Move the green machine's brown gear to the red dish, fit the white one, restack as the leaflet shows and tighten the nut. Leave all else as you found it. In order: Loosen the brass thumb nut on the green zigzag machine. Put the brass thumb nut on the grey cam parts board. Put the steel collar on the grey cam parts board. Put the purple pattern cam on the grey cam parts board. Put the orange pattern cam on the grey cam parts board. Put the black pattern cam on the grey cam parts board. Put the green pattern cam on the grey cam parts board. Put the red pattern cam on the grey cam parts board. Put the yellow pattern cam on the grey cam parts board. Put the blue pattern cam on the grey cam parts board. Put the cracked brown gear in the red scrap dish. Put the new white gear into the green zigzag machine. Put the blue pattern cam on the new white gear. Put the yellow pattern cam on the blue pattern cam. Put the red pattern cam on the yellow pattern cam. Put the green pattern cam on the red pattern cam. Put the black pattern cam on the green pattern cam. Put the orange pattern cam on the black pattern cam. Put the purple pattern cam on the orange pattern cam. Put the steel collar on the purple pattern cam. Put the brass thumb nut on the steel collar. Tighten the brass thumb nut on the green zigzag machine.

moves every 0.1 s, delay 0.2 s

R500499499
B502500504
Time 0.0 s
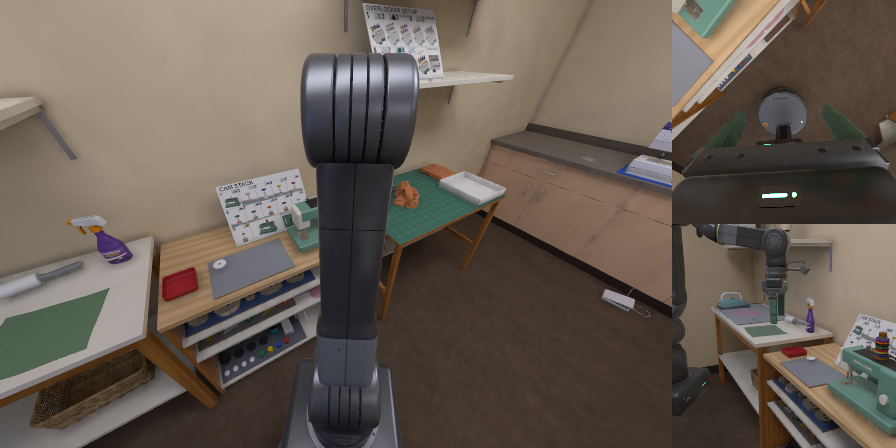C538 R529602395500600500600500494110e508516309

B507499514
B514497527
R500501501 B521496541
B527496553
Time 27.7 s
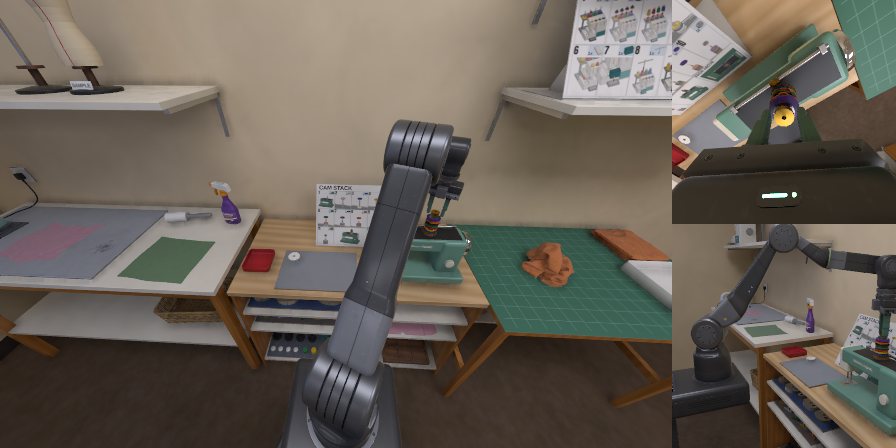C538 R594622417500600500573500432037e539539347

R499499499500555500500
R499499499500555500500
R499499499500555499500
R499499499500555499500
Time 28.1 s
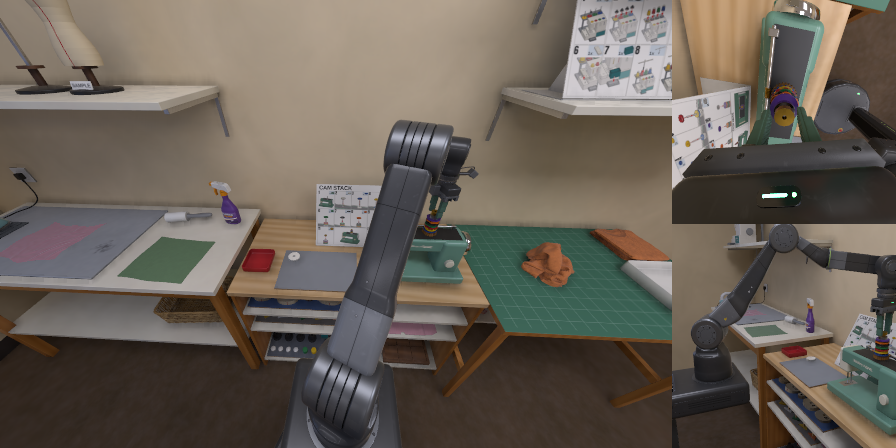C538 R593622417500600499510499401037e539539347

R499499499501555500500
R499499499501555500500
R499499499500555500500
R498499499500555500500
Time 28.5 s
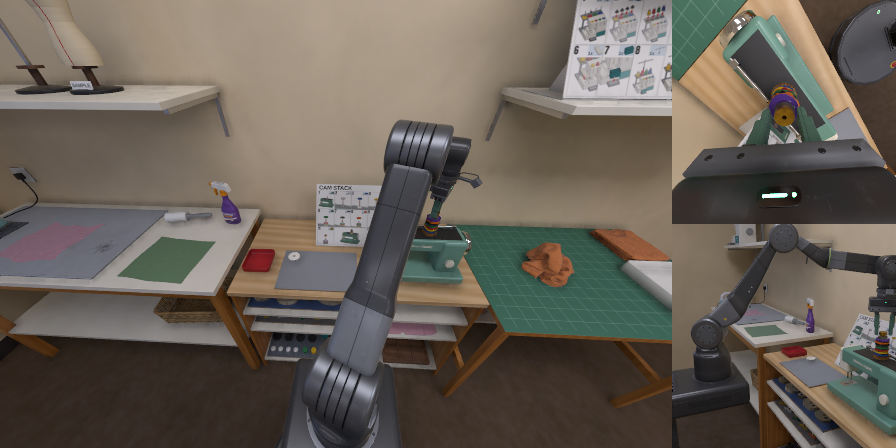C538 R594622417500600500434500425037e539539347

R499500499500553499500
R499499499500544499500
R499499499500533500500
R499499499500519500500
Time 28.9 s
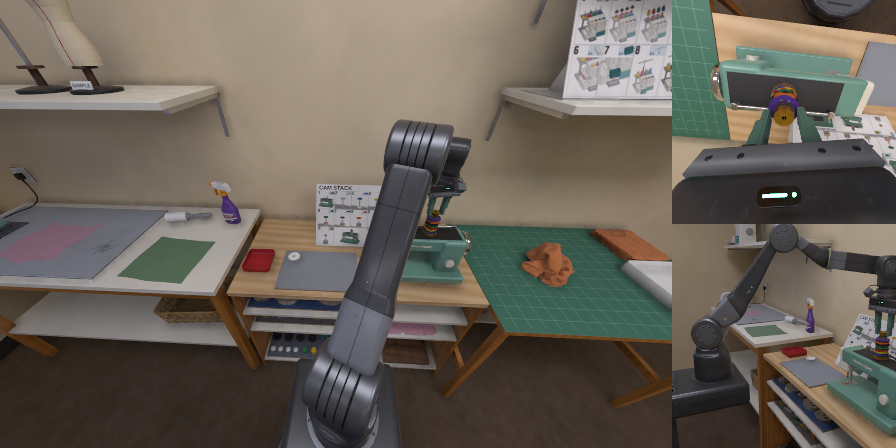C538 R594622417500600500400500494037e539539347

hold
hold
R498499499500500500463
hold
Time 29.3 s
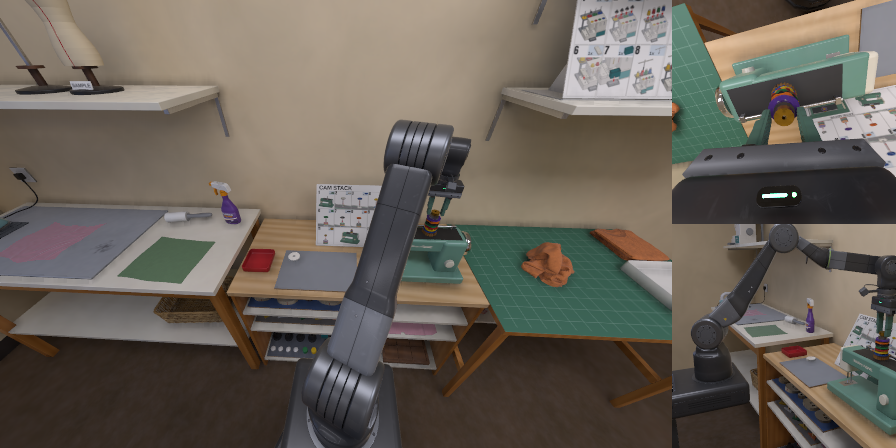C538 R593622417500600500402500518037e539539347

hold
hold
hold
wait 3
R499499499500487500500
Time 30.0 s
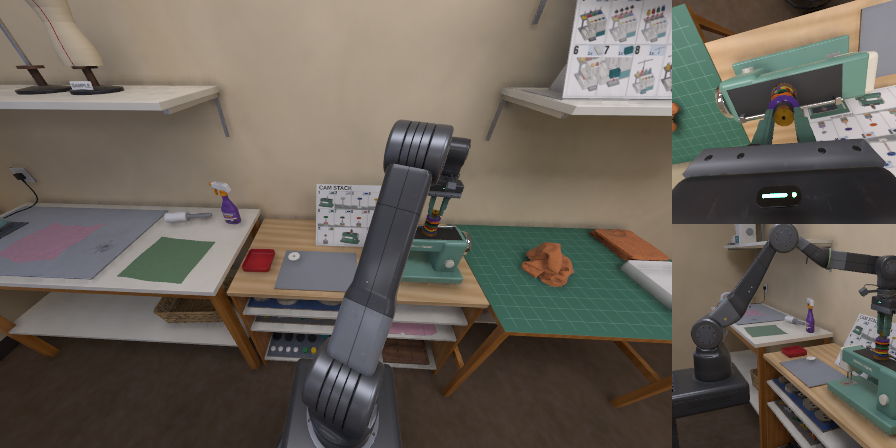C538 R593622417500600500402500518027e539539347

R499499499500473500500
R499499499500460500500
R499499499500450500500
R499498499500446500500
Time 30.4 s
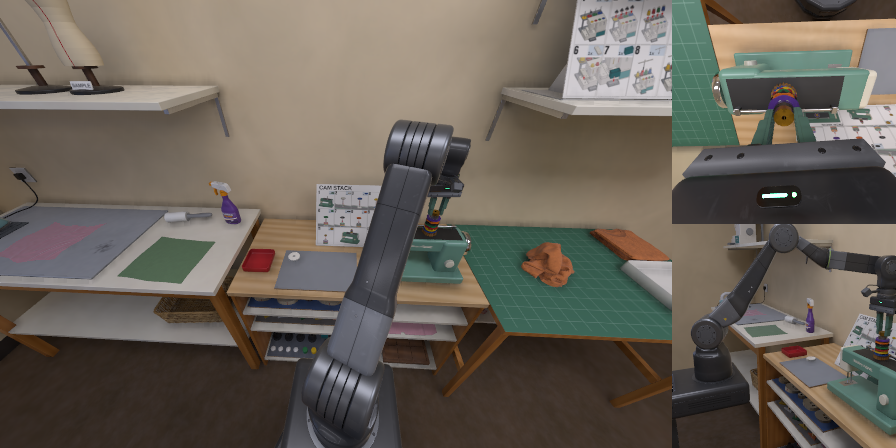C538 R594622417500600500402500482027e539539347

R499498499500445500500
R499498499500445501500
R499498499500445501500
R499498499500445500500
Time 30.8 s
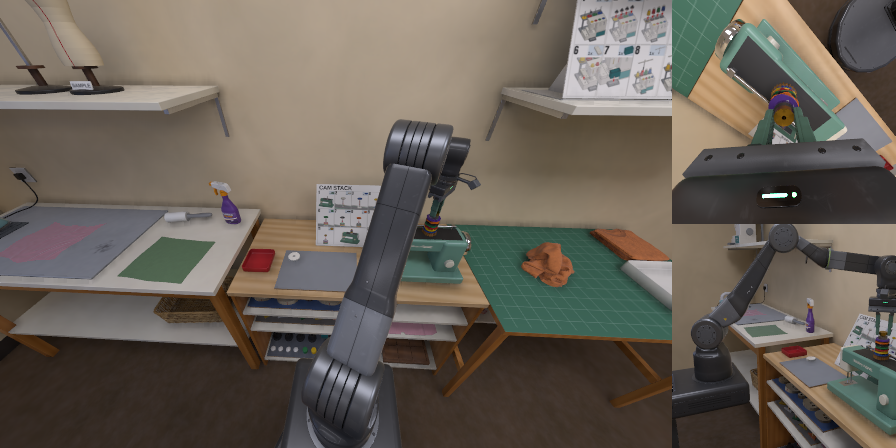C538 R594622417500600500446500416027e539539347

R499498499500445500500
R499498499500445500500
R499498499500445500500
R499498500500445500500
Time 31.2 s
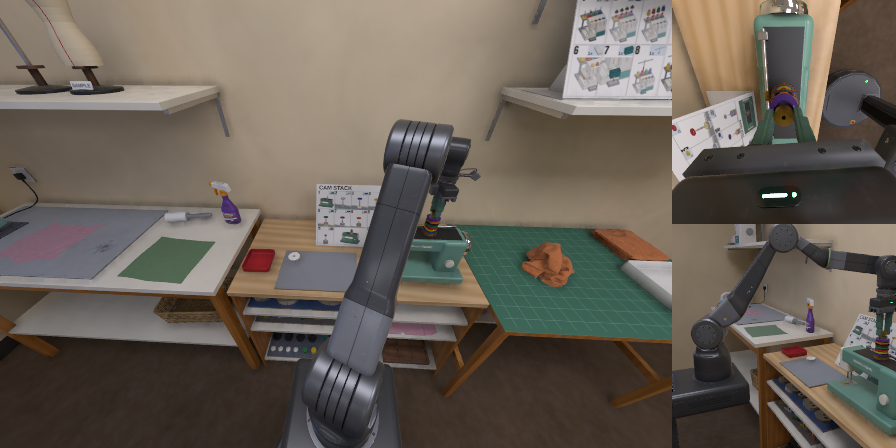C538 R593622417500600500514500401027e539539346

R499498500500445500500
R499498500500445500500
R499498500500445500500
R499498500500445500500
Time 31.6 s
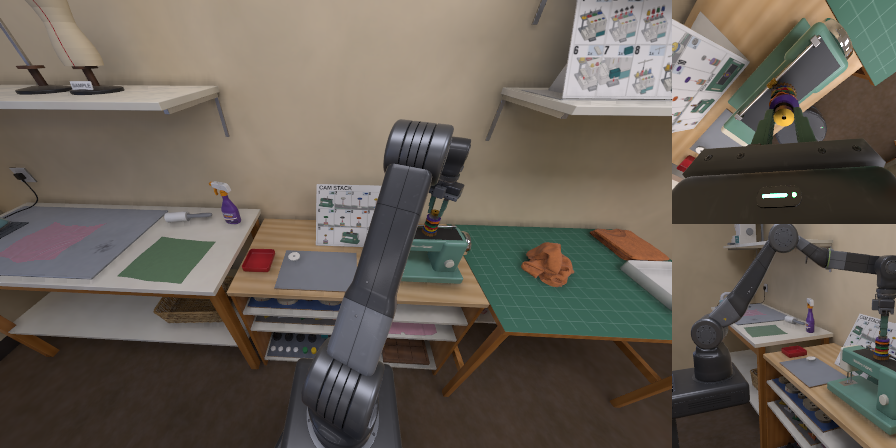C538 R593622417500600500587500452027e539539347

R499497500500444500500
R499497500500444500500
R499497500501445500500
R499497500501445501500
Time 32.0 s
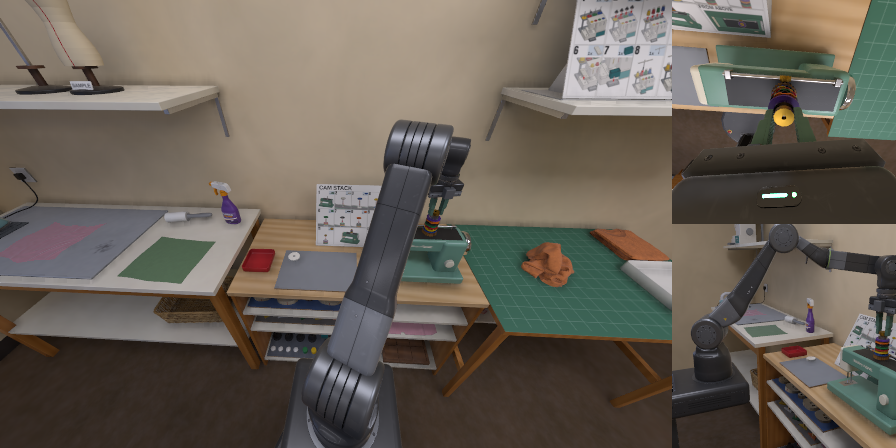C538 R594622417500600499595500532027e539539347

R499497500500445501500
R498497500500445500500
R498497500501445500500
R498497500501445500500
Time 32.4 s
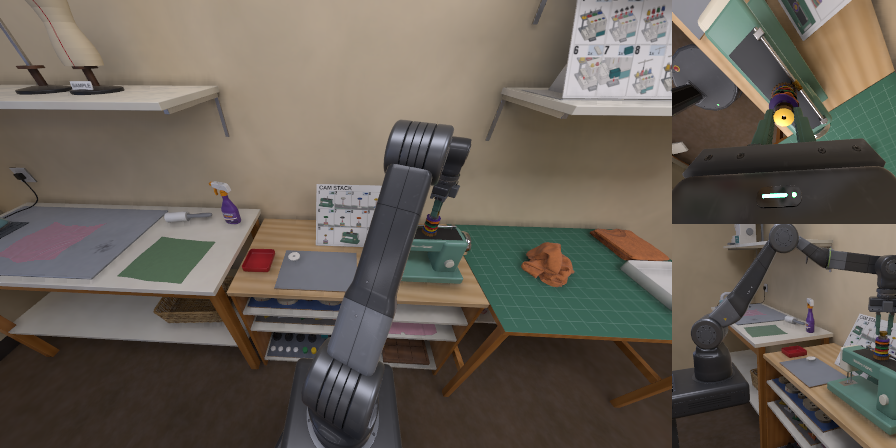C538 R594622417500600499551501586027e539539347

R498497499500445500500
R498497499500445500500
R498497499500447500500
R498497499500455500500
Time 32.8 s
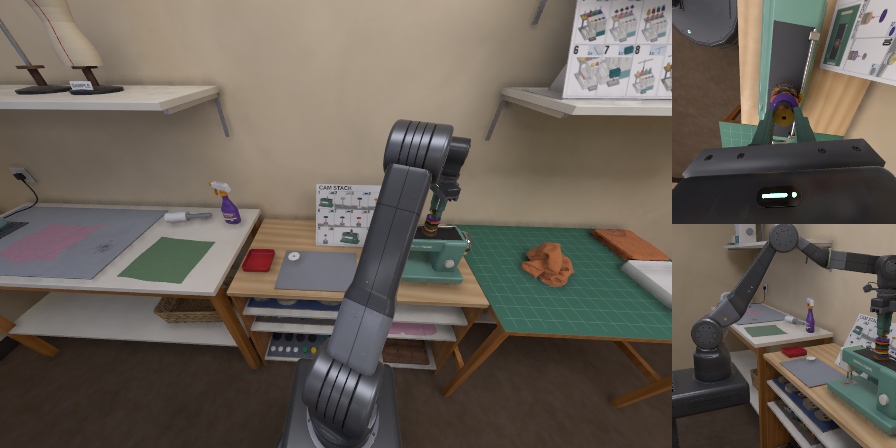C538 R593622417500600500472500596027e539539346

R498497499500466501500
R499497499500481501500
hold
hold
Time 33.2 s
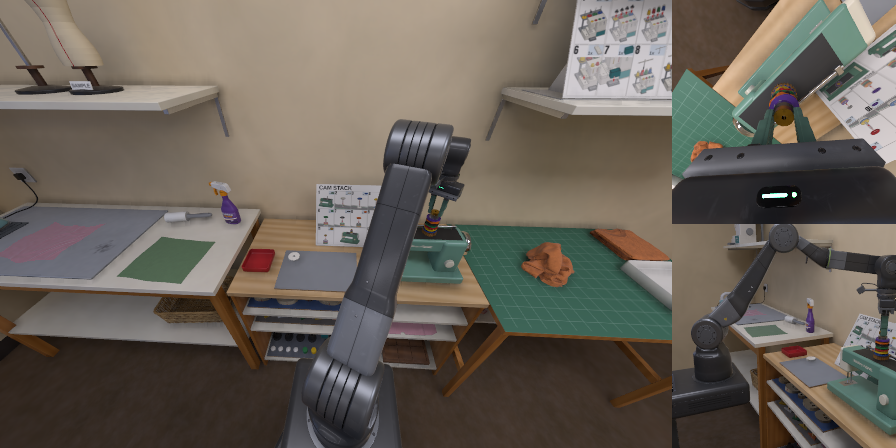C538 R593622417500600499422500562027e539539346

hold
R498497499500500500510
hold
hold
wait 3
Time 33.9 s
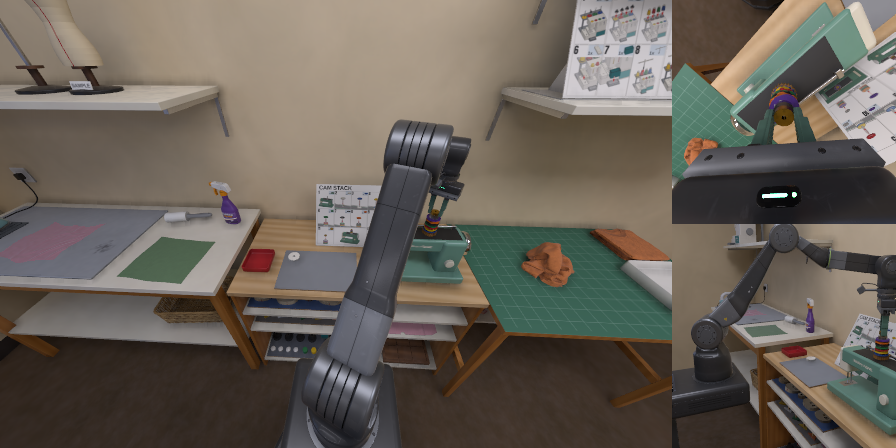C538 R593622417500600499421500562034e539539346

R500500499500507500500
R500499499500519499500
R499499499500533499500
R498499499501545500500
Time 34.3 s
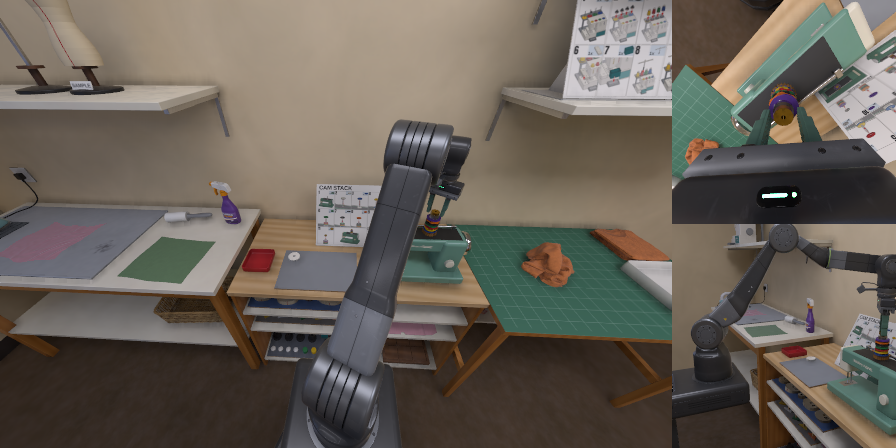C538 R593621417500600499424500565037e539539347

R499499499501552500500
R499499499500554500500
R499500499499555500500
R499500499500555500500
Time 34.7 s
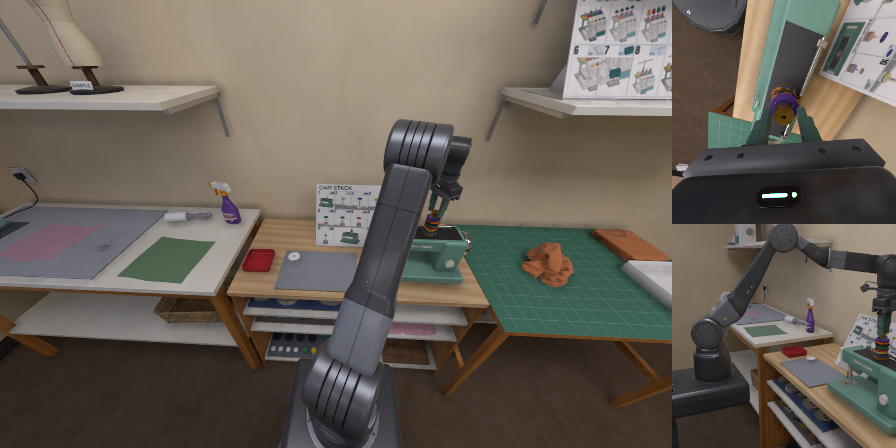C538 R594621417500600500475500597037e539539346

R499499499500555499500
R498498499500555500500
R498499499500555500500
R499499499500555500500
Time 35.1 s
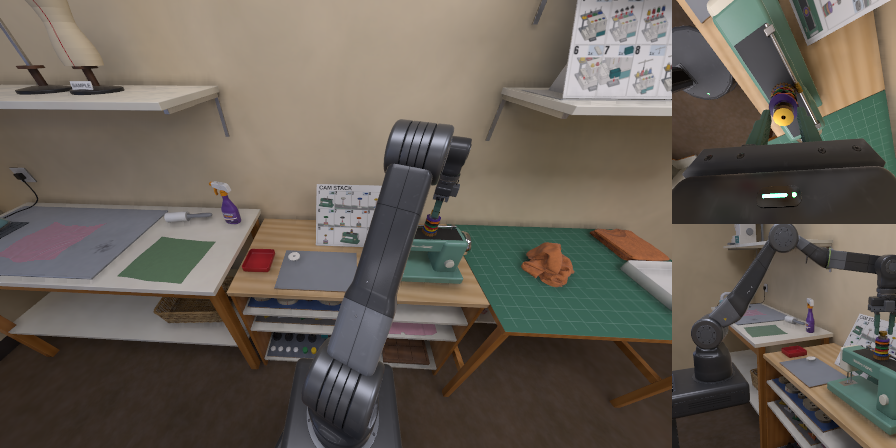C538 R594622417500600500554500584037e539539346

R499499499500555500500
R499499499500555500500
R499500499500555500500
R499500499500555500500
